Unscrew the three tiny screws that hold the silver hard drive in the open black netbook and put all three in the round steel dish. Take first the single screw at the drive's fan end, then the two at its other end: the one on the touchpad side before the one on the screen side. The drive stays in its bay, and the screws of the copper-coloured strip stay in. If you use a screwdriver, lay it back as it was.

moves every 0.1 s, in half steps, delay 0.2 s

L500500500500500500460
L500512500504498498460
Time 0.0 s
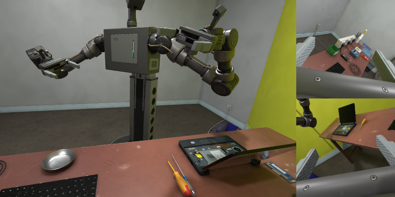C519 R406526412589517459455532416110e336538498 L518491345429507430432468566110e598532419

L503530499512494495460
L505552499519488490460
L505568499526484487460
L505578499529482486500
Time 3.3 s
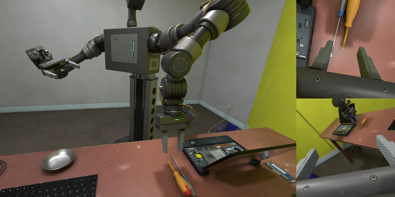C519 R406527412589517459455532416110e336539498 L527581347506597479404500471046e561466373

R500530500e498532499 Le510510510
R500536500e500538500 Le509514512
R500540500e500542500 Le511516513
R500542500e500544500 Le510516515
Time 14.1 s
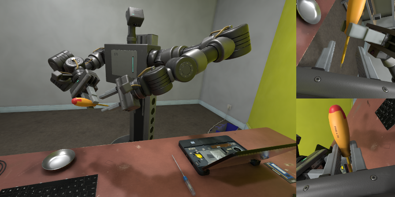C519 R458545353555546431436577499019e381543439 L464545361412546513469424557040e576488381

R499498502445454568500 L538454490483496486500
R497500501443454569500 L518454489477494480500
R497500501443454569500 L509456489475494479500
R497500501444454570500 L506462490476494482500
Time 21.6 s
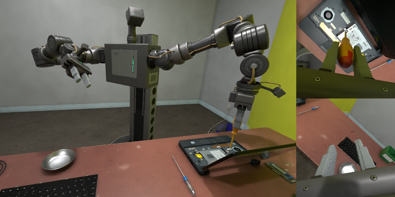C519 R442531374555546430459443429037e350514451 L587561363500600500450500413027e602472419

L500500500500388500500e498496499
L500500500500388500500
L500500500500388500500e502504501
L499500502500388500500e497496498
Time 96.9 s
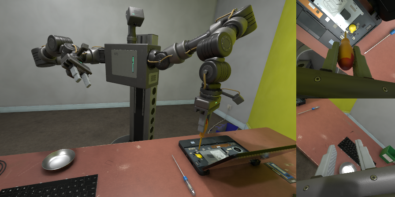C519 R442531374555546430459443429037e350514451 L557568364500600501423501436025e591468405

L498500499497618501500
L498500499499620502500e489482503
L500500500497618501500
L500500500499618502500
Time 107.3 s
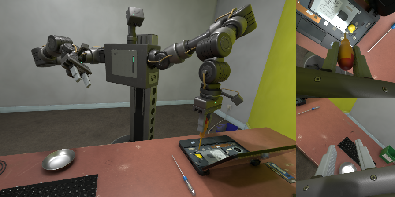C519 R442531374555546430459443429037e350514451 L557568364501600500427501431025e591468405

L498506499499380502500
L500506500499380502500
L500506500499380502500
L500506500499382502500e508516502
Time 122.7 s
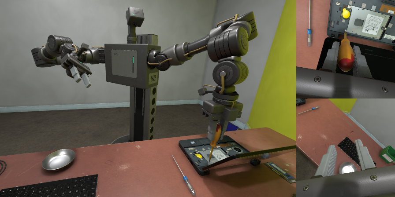C519 R442531374555546430459443429037e350514451 L561567348500600500597500525025e590475398

hold
hold
L499504502
L499510502
L499510502
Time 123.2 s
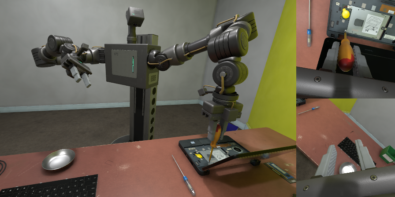C519 R442531374555546430459443429037e350514451 L561567348500600500597500525025e590475399

hold
hold
hold
L503502499
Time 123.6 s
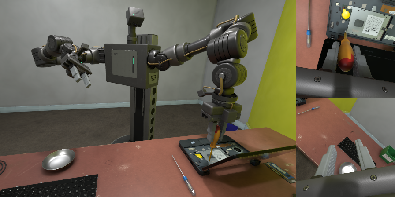C519 R442531374555546430459443429037e350514451 L561568349500600499597500525025e590476398

L505502499
L506502497
L505504496
L504502498
hold
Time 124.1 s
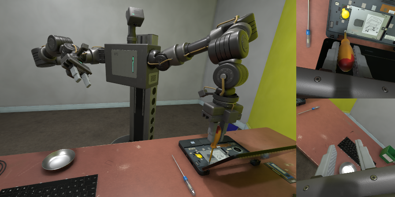C519 R442531374555546430459443429037e350514451 L562569348500600500597500525025e590476398

hold
hold
L499500502
L496500502501506498500
L497500501500542500500
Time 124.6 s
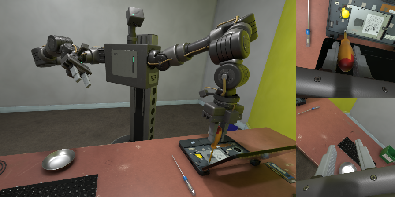C519 R442531374555546430459443429037e350514451 L562569348499600500597501525025e590476398

L497500501500584500500
L500500500500608500500
L500500500500612500500
L500500500500610500500
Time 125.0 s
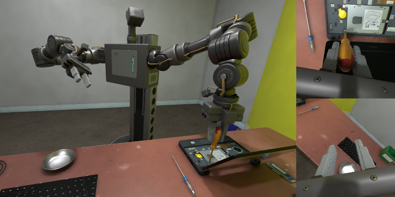C519 R442531374555546430459443429037e350514451 L562569348500600500600500498025e589475398

L500500500501612498500
L500500500501610498500e476472493
L501500498501612498500
L501500498500612500500
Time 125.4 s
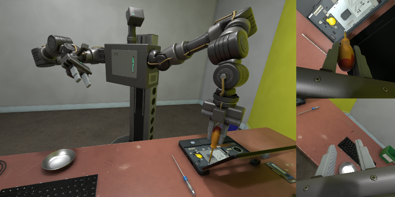C519 R442531374555546430459443429037e350514451 L561569348499600500570500429025e587471398

L501500498498612499500
L500500500498612499500
L500500500499612497500
L499500497499610497500
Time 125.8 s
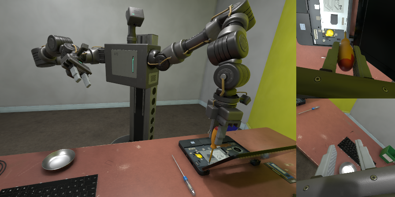C519 R442531374555546430459443429037e350514451 L561569348499600501500501400025e583466397

L499500497498610499500e472474496
L498500499498612499500
L500500500497612501500
L500500500498612499500
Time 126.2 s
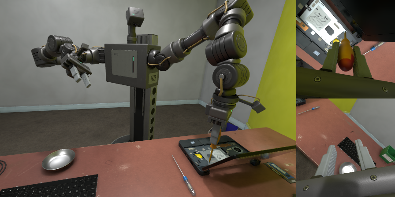C519 R442531374555546430459443429037e350514451 L561569348500600501431501428025e578462396

L500500500500612500500
L498500499498612499500
L500500500498612499500
L500500500498612499500
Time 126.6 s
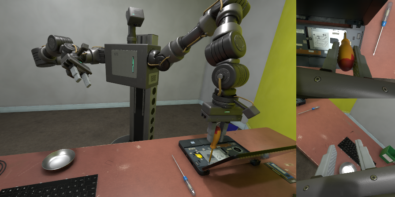C519 R442531374555546430459443429037e350514451 L561569348500600501400500497025e573458396

L500500500500610500500
L500500500500612500500e488492498
L500500500500612500500
L502500501499612502500e499498502
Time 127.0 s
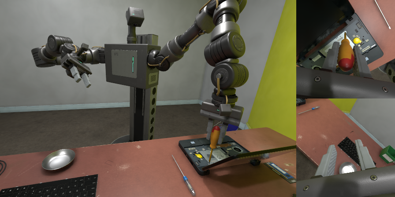C519 R442531374555546430459443429037e350514451 L561569348500600500427500568025e569455395

L502500501499610502500e503500502
L502500501498610499500e502498501
L500500500498604499500e503500502
L501500498498570499500
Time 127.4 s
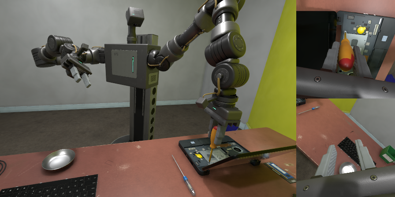C519 R442531374555546430459443429037e350514451 L561569348500600500495500600025e568454395

L501500498500530500500
hold
hold
hold
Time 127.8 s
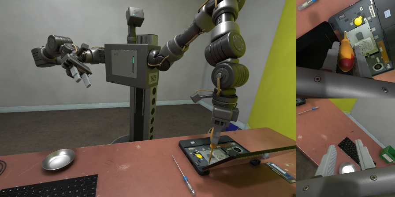C519 R442531374555546430459443429037e350514451 L561569349500600500543500590025e568454395

hold
L500504500
L500508500498492499500
L500508500498454499500
L499508497500412500500
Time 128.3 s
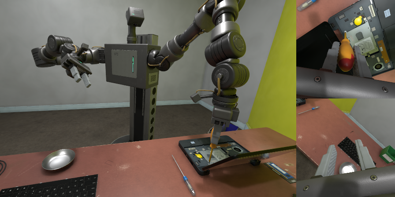C519 R442531374555546430459443429037e350514451 L561569349500600500543500590025e568454395

L499508497499388502500
L501508498499382502500
L500508500497378501500
L501508498500378500500
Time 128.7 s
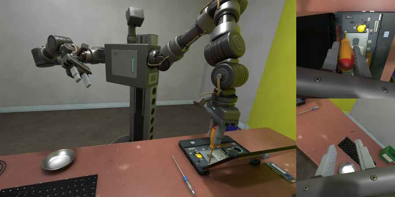C519 R442531374555546430459443429037e350514451 L561569348500600500486500599025e571456395

L499508497500380500500
L501508498499380502500
L501508498499380502500
L500508500499380502500
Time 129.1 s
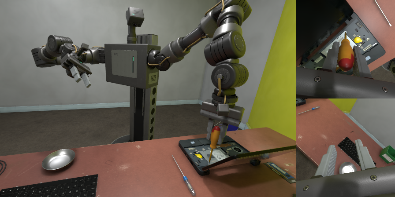C519 R442531374555546430459443429037e350514451 L561569348501600500418500557025e576460396

L500508500500380500500
L500508500500380500500
L501508498501380503500
L501508498499378502500
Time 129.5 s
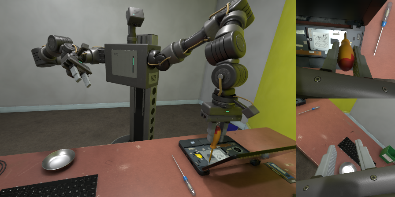C519 R442531374555546430459443429037e350514451 L561569348501600500402501479025e581465397

L500508500499378502500
L500508500499378502500
L500508500499380502500
L500508500499380502500
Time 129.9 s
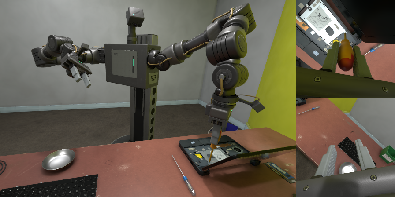C519 R442531374555546430459443429037e350514451 L561569348501600500449501414025e585469397

L500508500499380502500
L500508500499380502500
L500508500499378502500
L500508500499378502500
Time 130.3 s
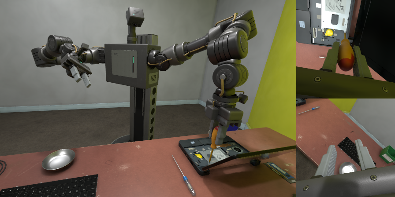C519 R442531374555546430459443429037e350514451 L562569348501600500528500404025e588474397

L499508502499380502500
L499508502499378502500e506510501
L499508502499378502500e502502501
L500508500500388500500e502502501
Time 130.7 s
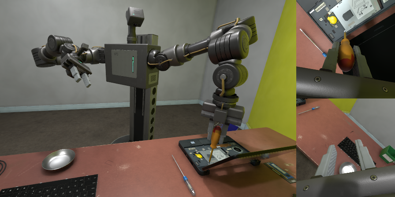C519 R442531374555546430459443429037e350514451 L562569348500600500589500455025e591478398

L500508500502426501500
L500508500501468503500
hold
hold
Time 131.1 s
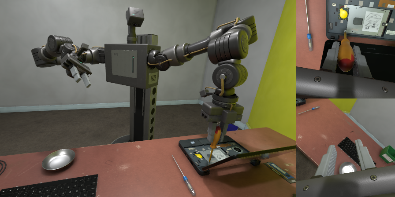C519 R442531374555546430459443429037e350514451 L561569348500600500599499516025e590478398

hold
L500504500
L500500500500506500500
L500500500500544500500
L500500500500586500500
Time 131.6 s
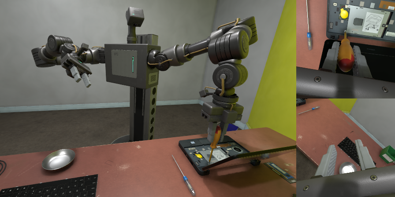C519 R442531374555546430459443429037e350514451 L562569348500600500598500517025e591479398

L500500500500612500500
L501500498500618500500
L501500498500618500500
L501500498500618500500
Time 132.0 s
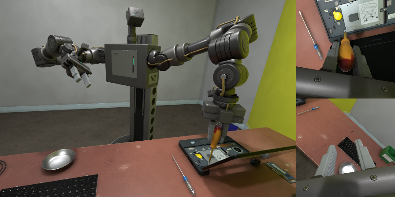C519 R442531374555546430459443429037e350514451 L562569348500600500595500469025e590476398

L498500499498618499500
L498500499498620499500
L499500497498618499500
L501500498498618499500
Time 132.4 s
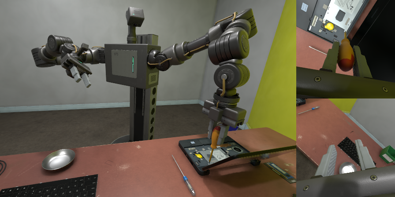C519 R442531374555546430459443429037e350514451 L561569348499600501542501409025e587472398

L501500498498618499500
L498500499498620499500
L498500499498618499500
L498500499498618499500
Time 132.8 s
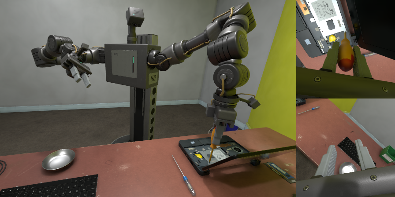C519 R442531374555546430459443429037e350514451 L561569348499600501462501407025e584468397

L500500500497618501500e476474498
L500500500497620501500
L498500499498618499500
L498500499498618499500
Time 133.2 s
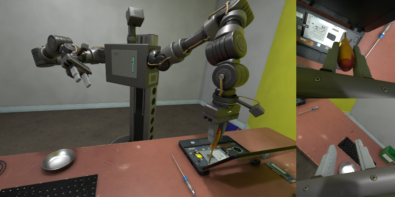C519 R442531374555546430459443429037e350514451 L561569348500600501406500465025e580463397

L500500500500618500500
L500500500499618502500
L500500500499618502500
L500500500498618499500
